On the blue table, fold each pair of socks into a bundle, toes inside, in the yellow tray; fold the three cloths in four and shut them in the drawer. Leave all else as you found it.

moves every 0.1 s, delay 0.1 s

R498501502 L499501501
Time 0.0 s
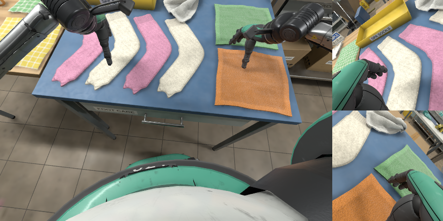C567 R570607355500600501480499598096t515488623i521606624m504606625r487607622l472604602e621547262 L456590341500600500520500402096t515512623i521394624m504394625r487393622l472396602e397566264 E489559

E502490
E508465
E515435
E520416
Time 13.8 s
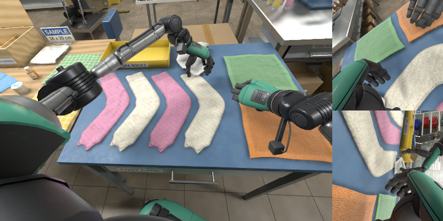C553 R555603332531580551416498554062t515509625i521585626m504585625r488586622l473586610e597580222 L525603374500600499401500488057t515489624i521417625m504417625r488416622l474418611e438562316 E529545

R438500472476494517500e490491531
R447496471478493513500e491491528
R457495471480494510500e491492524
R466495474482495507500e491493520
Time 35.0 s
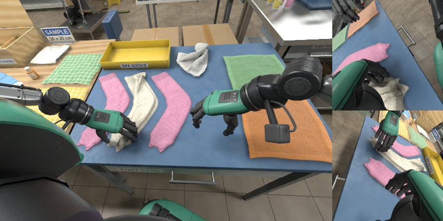C553 R525593304500600500409500541063t515507624i521586625m504586625r488586622l472590609e606551236 L452615309500600500400500497075t515498625i521408625m504409624r488407622l473407608e383506270 E529545

hold
Lt500499499i500504500m500503501r500503500l500507502
Lt500496500i500507500m500505501r500505500l500509502
Lt500495500r500505500l500508501
Lt500494500i500506500m500505501r500505500l500505500
Li500506500m500505501r500505500l500504500
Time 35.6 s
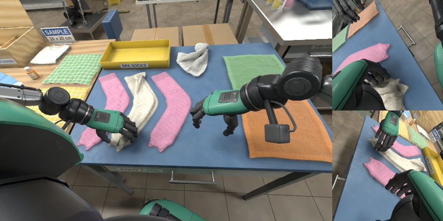C553 R525593304500600500409500541063t515507624i521586625m504586625r488586622l472590609e606551236 L452615309501600500400501497066t515495624i521415625m504412625r488413622l473417609e383506270 E529545

Lt500495500i500506500r500505500l500504500
Lt500495500i500505500m500505500r500505500l500504500
Lt500495500i500505500m500505500r500505500l500504500
Lt500495500i500505500r500505500l500504500
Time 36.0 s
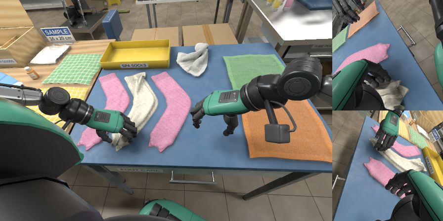C553 R525593304500600500409500541063t515507624i521586625m504586625r488586622l472590609e606551236 L452615309501600500400501497058t515491624i521422625m504415625r488419622l473421609e383506270 E529545

Lt500495500i500504500m500505501r500505500l500504500
Lt500494500i500504500r500505500l500504500
Li500504500m500504501r500505500l500504500
Lt500495500i500504500m500504500r500505500l500504500
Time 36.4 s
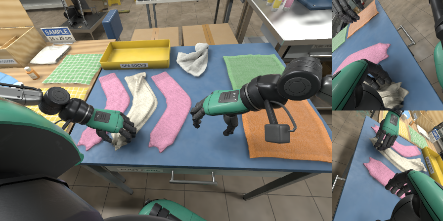C553 R525593304500600500409500541063t515507624i521586625m504586625r488586622l472590609e606551236 L452615309500600500400500497047t515486624i521428625m504420625r488426622l473427609e383506270 E529545

Lt500495500i500504500m500504500r500505500l500504500
Lt500495500i500504500m500504501r500505500l500505500
Lt500494500i500504500m500504501r500505500l500505500
Lt500494500i500504500m500504501r500505500l500505500
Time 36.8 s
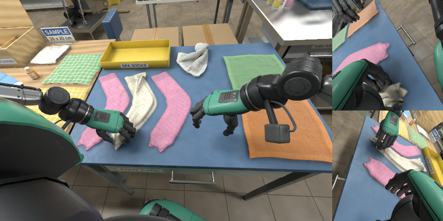C553 R525593304500600500409500541063t515507624i521586625m504586625r488586622l472590609e606551236 L452615309500600500400500497041t515484624i521432625m504424625r488431622l473432609e383506270 E529545

Lt500494500i500504500m500504501r500505500l500505500
Lt500494500i500504500m500504501r500505500l500506500
Lt500493500i500504500m500504500r500505500l500506500
Lt500493499i500504500m500504500r500505500l500506500
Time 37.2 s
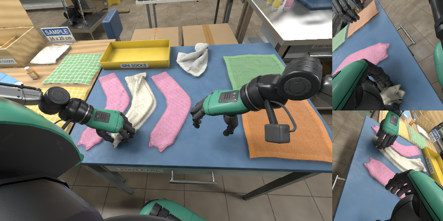C553 R525593304500600500409500541063t515507624i521586625m504586625r488586622l472590609e606551236 L452615309500600500400500497032t515480625i521437625m504429625r488437622l472439609e383506270 E529545

Lt500493499i500504500m500504500r500505500l500506500
Lt500493500i500504500m500504501r500505500l500506500
Lt500495500i500505500m500503501r500505500l500506500
Lt500494500i500505500m500504501r500506500l501505500
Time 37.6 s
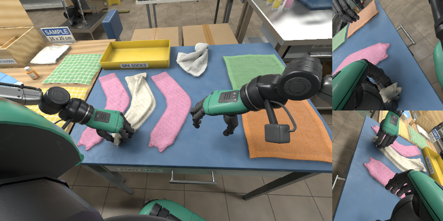C553 R525593304500600500409500541063t515507624i521586625m504586625r488586622l472590609e606551236 L452615309500600500400500497022t515475625i521441625m504434625r488443622l472447610e383506270 E529545

Lt500493500i500505500m500504501r500506500
Lt500492500i500505500m500504501r500506499
Lt500491499i500506499m500505500r500505499
Lt500490499i500506499m500505500
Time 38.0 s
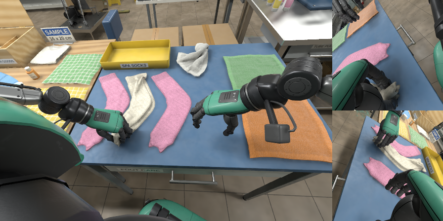C553 R525593305500600500409500541063t515507624i521586625m504586625r488586622l472590609e606551236 L451615309499600500400499497013t515472625i521447626m504440625r488450622l473451610e383506270 E529545

Lt500490499i500505499m500505500
Lt500490499m500505500
Lt500494499m500505500
Li500502500m500505500
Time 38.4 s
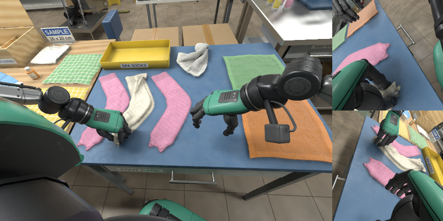C553 R525593305500600500409500541063t515507624i521586625m504586625r488586622l472590609e606551236 L451615309499600500400499497006t515469626i521450626m504446626r487452622l473451610e383505270 E529545

Lm500506499r500501500
Lm500506499
Lt501485496i499505498m500502499
Lt502470490i498513495m501505497
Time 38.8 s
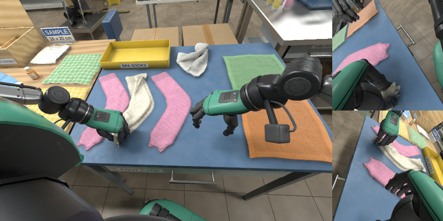C553 R525593305500600500409500541063t515507624i521586625m504586625r488586622l472590609e606551236 L452615309499600500400499497005t515470626i521451625m504450626r487453622l473451610e383506270 E529545

Lt505457480i497520490m501509494
Lt506454477i498522489m501511494
hold
hold
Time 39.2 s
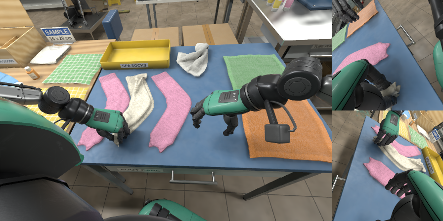C553 R525593304500600500409500541063t515507624i521586625m504586625r488586622l472590609e607551236 L451615309499600500400499497002t515467626i521451625m505448625r487453622l473451610e383506270 E529545

hold
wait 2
L498499499
L499494500
L500487503
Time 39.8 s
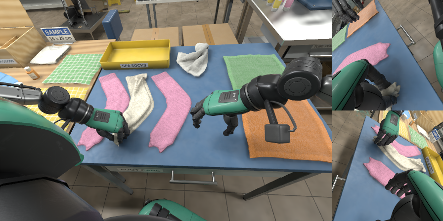C553 R525593304500600500409500541063t515507624i521586625m504586625r488586622l472590609e606551235 L451614309499600500400499497002t515467625i521451625m506448626r487452622l473451610e383505269 E529545

L501481505
L502477507
L503477510
L505480515498500500500e503502515
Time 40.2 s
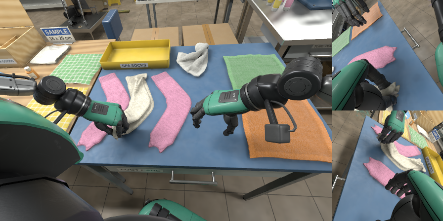C553 R525593304500600500409500541063t515507624i521586625m504586625r488586622l472590609e606551235 L453606312500600500400500497002t515467625i521451625m506448626r487452622l473451610e384502266 E529545

L507483519496501500500e503508524
L509487522493502499500e502518531
L509491523491503499500
L508494521490502500500
